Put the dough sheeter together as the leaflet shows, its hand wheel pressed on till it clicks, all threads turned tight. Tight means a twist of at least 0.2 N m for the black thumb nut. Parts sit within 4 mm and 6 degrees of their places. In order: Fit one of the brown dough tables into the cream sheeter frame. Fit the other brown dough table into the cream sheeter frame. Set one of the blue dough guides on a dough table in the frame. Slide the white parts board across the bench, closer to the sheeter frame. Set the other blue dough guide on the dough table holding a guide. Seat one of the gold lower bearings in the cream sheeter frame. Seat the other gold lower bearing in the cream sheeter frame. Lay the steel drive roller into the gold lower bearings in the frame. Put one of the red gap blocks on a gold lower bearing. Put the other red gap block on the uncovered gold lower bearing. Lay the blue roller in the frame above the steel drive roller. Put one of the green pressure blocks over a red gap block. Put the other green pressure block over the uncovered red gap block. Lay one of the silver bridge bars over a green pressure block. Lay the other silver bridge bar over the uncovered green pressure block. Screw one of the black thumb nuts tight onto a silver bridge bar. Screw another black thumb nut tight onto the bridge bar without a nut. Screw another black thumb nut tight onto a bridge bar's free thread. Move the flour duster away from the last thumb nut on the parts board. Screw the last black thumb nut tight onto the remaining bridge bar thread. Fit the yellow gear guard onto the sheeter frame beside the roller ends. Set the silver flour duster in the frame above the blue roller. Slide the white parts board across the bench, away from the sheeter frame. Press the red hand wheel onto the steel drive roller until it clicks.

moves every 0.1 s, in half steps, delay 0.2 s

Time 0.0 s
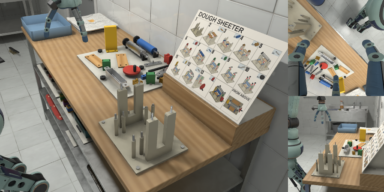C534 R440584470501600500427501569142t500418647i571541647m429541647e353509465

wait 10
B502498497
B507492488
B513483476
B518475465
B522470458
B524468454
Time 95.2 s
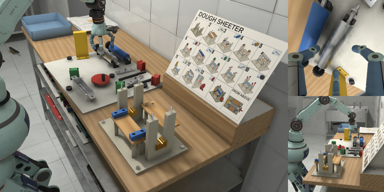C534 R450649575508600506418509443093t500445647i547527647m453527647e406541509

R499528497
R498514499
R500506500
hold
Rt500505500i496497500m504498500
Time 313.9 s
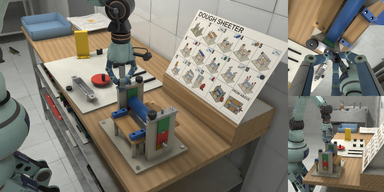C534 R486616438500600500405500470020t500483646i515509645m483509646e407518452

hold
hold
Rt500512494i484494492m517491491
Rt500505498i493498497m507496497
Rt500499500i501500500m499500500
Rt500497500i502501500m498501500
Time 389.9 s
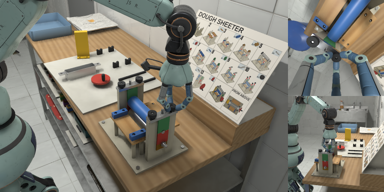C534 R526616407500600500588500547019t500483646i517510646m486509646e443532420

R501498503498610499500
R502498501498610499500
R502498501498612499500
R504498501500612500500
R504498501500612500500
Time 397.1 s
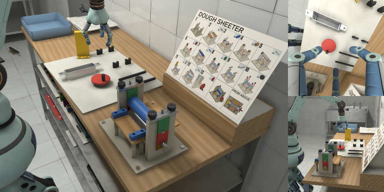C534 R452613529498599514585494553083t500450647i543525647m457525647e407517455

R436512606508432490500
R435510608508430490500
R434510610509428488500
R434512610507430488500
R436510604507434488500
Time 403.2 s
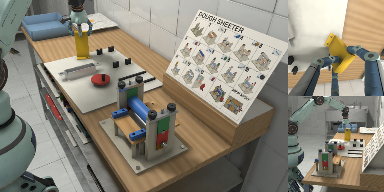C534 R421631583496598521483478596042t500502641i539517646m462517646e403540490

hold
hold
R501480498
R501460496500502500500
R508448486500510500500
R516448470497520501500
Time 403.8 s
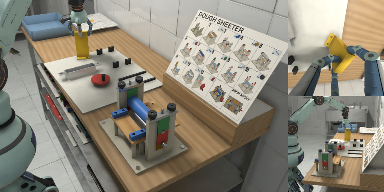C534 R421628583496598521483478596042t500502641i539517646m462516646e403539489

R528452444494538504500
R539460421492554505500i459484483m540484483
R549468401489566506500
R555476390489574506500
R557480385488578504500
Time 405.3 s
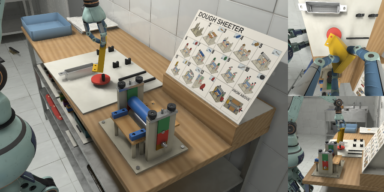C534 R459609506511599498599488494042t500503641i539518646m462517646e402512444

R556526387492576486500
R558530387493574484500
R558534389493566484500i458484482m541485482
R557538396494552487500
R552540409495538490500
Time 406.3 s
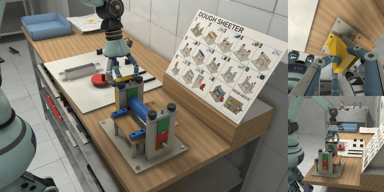C534 R485625455516596477550472418042t500503641i539518646m462517646e411514439

Rt500515488i458485482
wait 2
R501502498
R503506497502500501500
R504508495504500501500
R504508495504500501500
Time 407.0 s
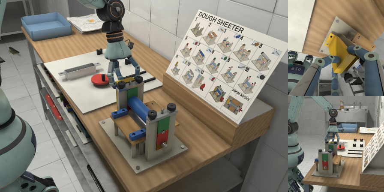C534 R485625455517596477550471418043t500503641i539518646m462517646e411514440

R503508497504500501500
R501510498
R500510500
R500512500
R500512500
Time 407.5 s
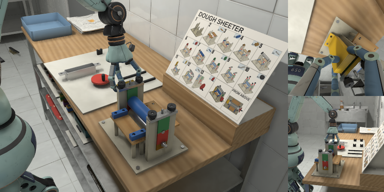C534 R486628454515597479550474418042t500503641i539518646m462517646e413515440

R500510500t500514489m542486482
R500510500
R500512500
R500508500
Ri457485481m542486481
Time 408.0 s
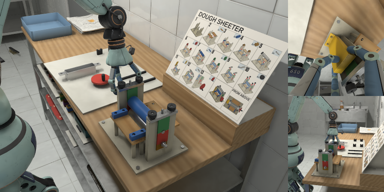C534 R486631454515597479550474418042t500503641i539518646m462517646e415516440

R500500500
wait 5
Rt500508495i477491494m523491494
Rt500500501i500500501m500500501
Rt500498499i502501500m498501500
Rt500496499i503502500m497502500
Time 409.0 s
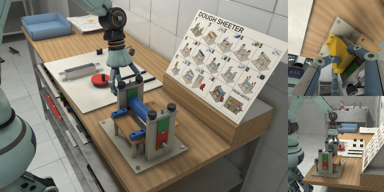C534 R486631454516597479550474418043t500502642i540518646m461518646e415516440

Rt500485500i507506500m493506500
Rt500460505i518515500m481515500
Rt500453506i523518500m477517500
Rt500462504i515511500m485511500
Rt500481499i503503499m497503499
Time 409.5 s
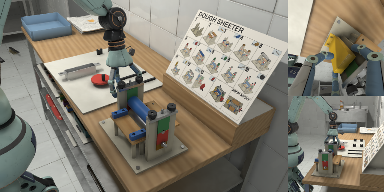C534 R486631454516597479550474418092t500467647i557531647m444531647e415516440

Rt500491499i495498500m505498500
Ri492496500m507496500
Rt500498500i492496500m508496500
Ri492495500m509495500
Ri492495500m508496500
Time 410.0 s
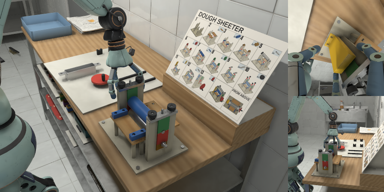C534 R486631454516597479550474418105t500446647i555532647m445531647e415516440

Ri494496500
Ri496498500
hold
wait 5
R497480503
R495460509
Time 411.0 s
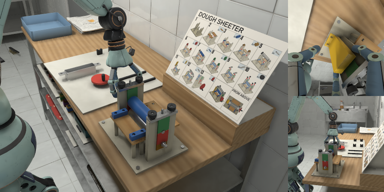C534 R486631454516597479550474418093t500446647i547527647m453528647e415516440

R487450517
R482450525
R472464540504500501500
R459484555505500504500t500502500i497498500m503498500
R443504575506498507500
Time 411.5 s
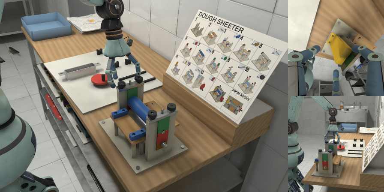C534 R483620459516597480550475417093t500446647i547527647m453528647e407513439

R432520594508498507500t500503500i496498500m504497500
R426530602508498507500t500501500i499500500m501499500
R424536602510498508500t500508499i490494499m510494499
R424540603510498506500t500504500i496498500m504498500
R424540602510498506500t500505500i496497500m504498500
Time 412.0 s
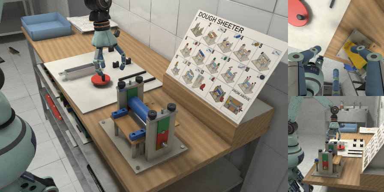C534 R466624482511598486553482417086t500449647i544525647m456525647e406513444

R425542600512498509500t500503500i497498500m504498500
R424544602512498509500t500512498i485491497m515491497
R424544603510500508500t500503500i496498500m504498500
R424544602510500506500t500514498i483490496m516491496
R429546595510498506500t500498501i505503501m495503501
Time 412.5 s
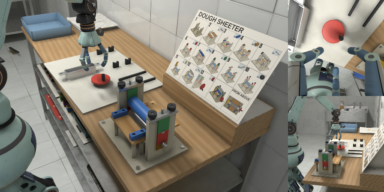C534 R445635510505600495555493417059t500460645i532518645m469518645e407518458

R436546587509498505500m494503501
R453538567i510506502
R468528543503500503500
R485514522
hold
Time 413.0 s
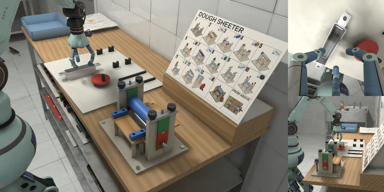C534 R428646532501600500556499417064t500460646i534520646m465520646e406526472

R500500500
hold
hold
hold
R503512499500498500500
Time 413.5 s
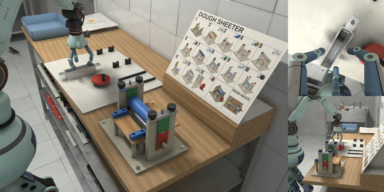C534 R427647534500600501556500417066t500459646i536520646m465520646e406526473

R503526497
R503534499
R500536500503500499500
R500528500
R501520498
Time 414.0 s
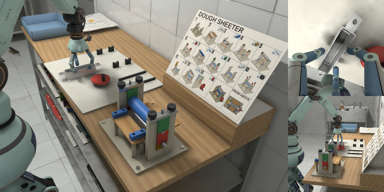C534 R428654534501600502557501418066t500459646i536520646m465520646e408529476

R500510500
hold
hold
Rt500504500i496498500m504498500
hold
Rt500504500i496498500
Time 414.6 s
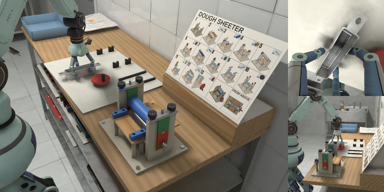C534 R428656534501600502557501418064t500460646i535520646m465520646e408530477

Rt500504500i496498500m504498500
Rt500504500i496497500m504498500
Rt500499500i496497500
Ri496497500m499500500
Rt500499500i496497500
Rt500504499i498498499m503498499
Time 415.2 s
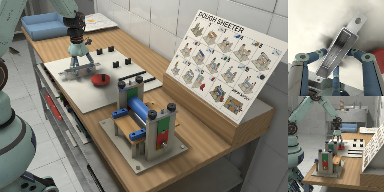C534 R428656534501600502557501418054t500463647i529517647m470518646e408530477

Rt500510498i493495497m510494497
Rt500515496i487492494m516490494
Rt500515496i486491494m514490495
Rt500516495i489490495
Ri494490497m506490497
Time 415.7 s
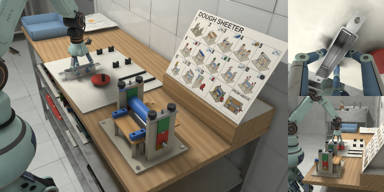C534 R428656534501600502557501418043t500465646i521516644m478516644e408530477

Rt500515496i496489498m504490498
Rm504489498
hold
R500496500i497488497m503488497
R501480498
R501460496
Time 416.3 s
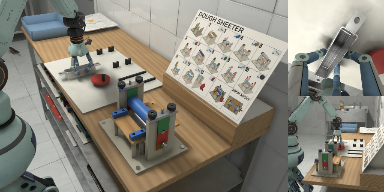C534 R428656534501600502557501418042t500464647i520515645m479515645e408530477

R510444485500506500500
R520436469498514499500i498488497m502489497
R538432446499524497500
R553430424498532495500t500517495i499488498m501489498
R563434409498536495500
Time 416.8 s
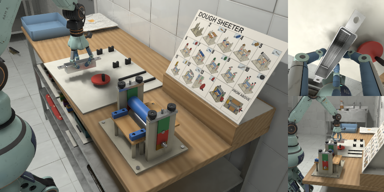C534 R431643529501600501551501414042t500463647i521513645m479514645e406522465

R565442405498538495500i499489498m500488498
R567444404498540493500
R568446402498542493500
R569448400498542493500
R569448398498542493500
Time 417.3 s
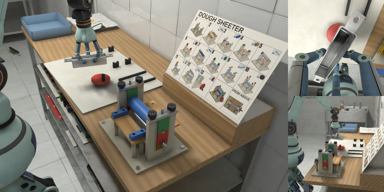C534 R450625501507600500514499401042t500463647i521513645m479513645e402512445

R571448399500542494500t500517495i490493495m510494495
R571450399500544494500
R571450399500544494500
R571452399500542494500i493491496m506492497
R571456399502542494500
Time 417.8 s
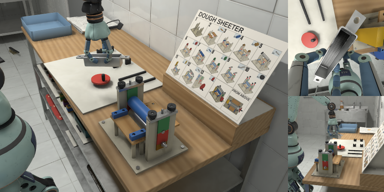C534 R467612476511599498477500403039t500464647i518515644m482515643e397509434

R573460395503542497500
R574468396504542500500
R578474393506544502500
R576482392507544505500i495490496m504491497
R573492393506542507500
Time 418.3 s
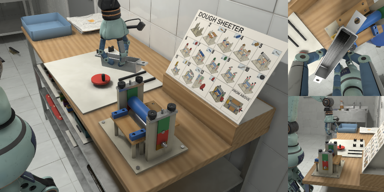C534 R486602448511599498442505419039t500464647i517515644m482515644e401510431

R563506409504536506500
R548518431502530505500
R531534452499520502500
R517546472498512499500i496489496m504490497
R507550488498506499500
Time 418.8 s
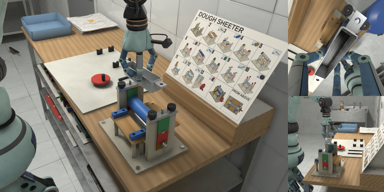C534 R502603424505600500418504443039t500464647i517515644m482515644e417515428

R501544496
R498528499
hold
hold
Ri497489497m503490497
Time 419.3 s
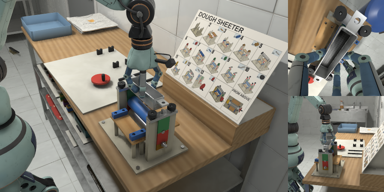C534 R504613421505600499416504446038t500464647i517515644m482514644e421517427

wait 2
R500502500
R500506500
R500510500503500499500
R497510501
R498510499
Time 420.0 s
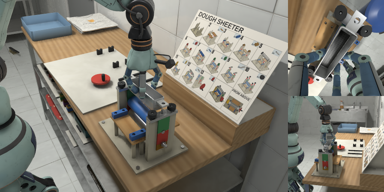C534 R504614421506600500416504446039t500464647i518514644m482514644e421517427

R500510500
R500510500
R500510500
R500510500
R500510500i493492496m506493497
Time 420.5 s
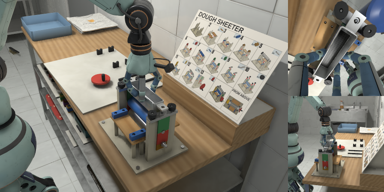C534 R503617421506600500416505446039t500464647i518514644m482514643e422517427

R500510500
R500510500
R500508500
hold
hold
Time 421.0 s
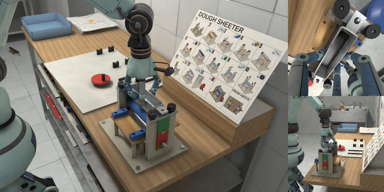C534 R503620421506600500416505446038t500464647i517515644m483515643e423518427

hold
Rt500508498i497495498m503496498
Rt500499500i499500500m500499500
Rt500498500i502501500m498501500
Rt500496500i504502500m496502500
Rt500493499i514506501m487506501
Rt500493499i515505502m485505502
Rt500499500i513503502m487503502
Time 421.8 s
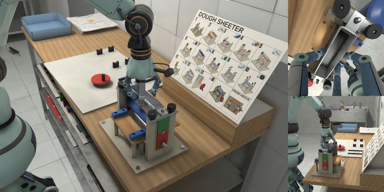C534 R503620421506600500416505446045t500460647i520517644m480517644e423518427

Rt500503501m493501502
Rt500503500m496500501
Rt500502500i502500501
hold
hold
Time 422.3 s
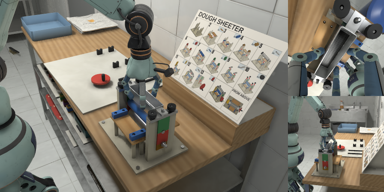C534 R503620421506600500416505446066t500459647i535521646m465520646e423518427

R500480500
R499458502500498500500
R493446506500494500500
R487442512498486499500
R478452524497470497500
R467470536497456497500t500499500
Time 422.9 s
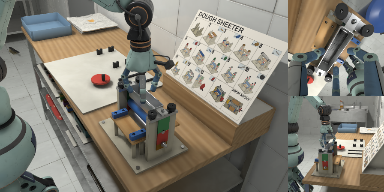C534 R503611422506600500418505443066t500459647i536521647m465520646e417515427

R455488549495442496500
R445502560493430495500t500497500i502501500m498501500
R441510565492424493500t500498500
R440514567491422495500t500496500i504502500m496502500
R440516567491422496500
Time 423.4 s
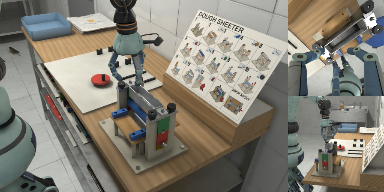C534 R491606435511599499457504410068t500457647i536521647m464521646e402510430

R440520567491422496500t500496500i504502500m496503500
R441526565493422497500
R440532562492422499500t500496500i504502500m496503500
R438534560491424501500i503502500
R437536559491424501500t500496500i504503500m496502500
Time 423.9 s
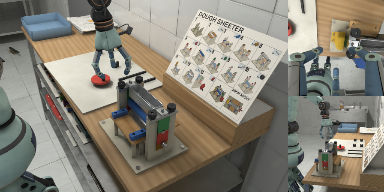C534 R473613455516599499536493407079t500452647i541523647m459524646e392508430

R437538559491424501500t500497500
R436540561491422501500t500495500i504502500m496502500
R436540561493422502500
R436540561493422502500t500495500i504502500m496502500
R437540559491424501500t500497500
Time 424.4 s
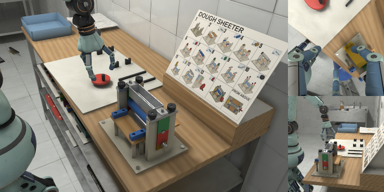C534 R456623472516599502589486456091t500446647i546526647m454527646e391508430

R437540559491422501500t500496500i504503500m496502500
R438540560493424502500
R438540560494424500500t500496500i504502500m496503500
R437540559494422500500
R436540561494422500500t500497500i503502500m497502500
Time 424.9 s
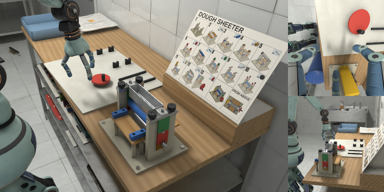C534 R440633487515599504597484521100t500442647i550529647m450529646e395509437

R438540560494424498500
R438540560493424497500
R437540559493424497500
R437540559494424498500
R438540560494424498500
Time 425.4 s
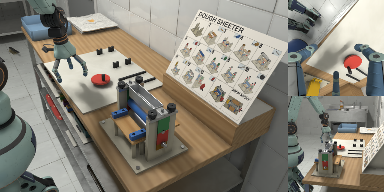C534 R423644503514599506556487582107t500438647i553531647m447531646e398513451

R442536555495430496500
R454530542495444496500
R470520529496462499500
R486510514500482500500
R496502505
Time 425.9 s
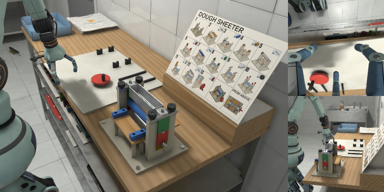C534 R408653517513599509498492600107t500438647i553531647m447531646e396519465

hold
hold
R500500500500500500500
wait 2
R503516499499500502500
R503530499
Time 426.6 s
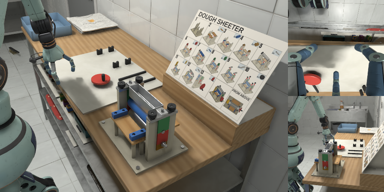C534 R406654518513599510493491599107t500438647i553531647m447531646e396519466

R502534501
R501528503
R505516504
R510506506
R514502508
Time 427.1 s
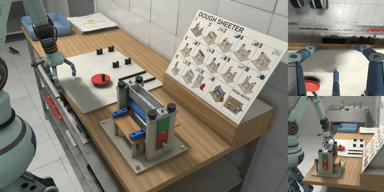C534 R407661519512599509493492599107t500438647i553531647m447531646e398523472

R514500508
R519500512
R526500516i497501500
R536500524
R540500528500500500500t500502500i496502500
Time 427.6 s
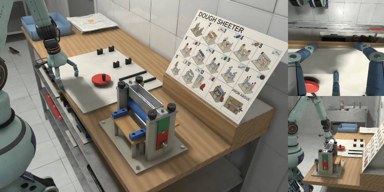C534 R411661521512599509493492599110t500437646i556530647m447531646e399524473

R544500530
R544500530t500503500i496503500
R544500530i495503500
R544500530501502498500
R544498530
